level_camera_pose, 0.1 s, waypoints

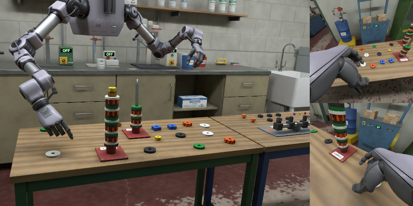R -343 423 1105, 34 89 31, 60 5 -80, 43, tips 15 7 124, 24 86 126, 5 43 74, -11 40 66, -27 37 59. L 228 171 1721, -40 89 -21, -55 -5 83, 45, tips 15 -17 124, 23 -77 125, 5 -77 125, -11 -40 66, -27 -38 59. Base. Camera 493, 1 24 97, 100 -6 0
R414606526534589531560505420043t500500500i500500500m500500500r500500500l500500500 L557543680460589479445495583045t500500500i500500500m500500500r500500500l500500500 B500500500

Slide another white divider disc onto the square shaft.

R405615512534589529556505417043t500499500m500500499
